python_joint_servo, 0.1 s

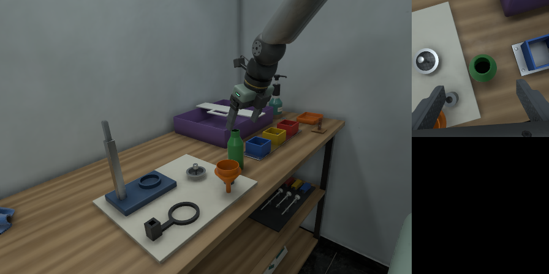R joints 3 17 -10 118 8 22 -7, 547 -101 175, 40 -8 -92, -20 -98 0, 88. Torso joints 500. Base. Camera 146 463 418, 65 -66 -38, -73 -68 -6
arm.servo_j([0.048, 0.288, -0.172, 2.060, 0.142, 0.386, -0.125])
arm.gripper.move(0.088)
torso.move(0.500)
base.move(0.000, 0.000, 0.000)

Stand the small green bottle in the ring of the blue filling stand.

arm.servo_j([0.055, 0.296, -0.168, 2.062, 0.148, 0.376, -0.132])
